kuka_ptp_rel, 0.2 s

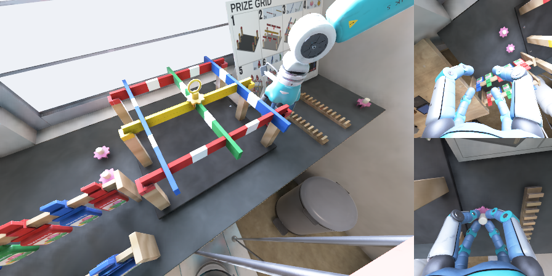R joints 61 59 -102 99 -108 48 10, 382 -323 785, -1 2 -100, -64 -77 -1, 17, tips 0 -16 123, 15 0 123, 0 14 124, -14 0 124. L joints 61 70 -61 121 -95 88 0, 386 284 1016, 0 0 -100, 45 -89 -1, 49, tips 0 31 123, 31 0 123, 0 -31 123, -31 0 123. Torso joints 535. Base. Head -20 54. Camera 145 -25 1119, 55 -20 -81, -34 -94 0

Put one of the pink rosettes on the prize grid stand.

R: PTP_REL {A1 -0.12, A2 -0.09, A3 0.00, A4 -0.29, A5 0.08, A6 -0.13, A7 -0.22}
R: GRIP(0.0)
R: SET_thumb({thumb_x 0.0, thumb_y 1.5, thumb_z 0.0})
R: SET_index({index_x -1.7, index_y 0.0, index_z 0.1})
R: SET_middle({middle_x 0.0, middle_y -1.7, middle_z 0.1})
R: SET_ring({ring_x 1.7, ring_y 0.0, ring_z 0.1})
L: PTP_REL {A1 0.03, A2 -0.06, A3 -0.01, A4 -0.05, A5 0.00, A6 0.03, A7 0.01}
L: GRIP(48.2)
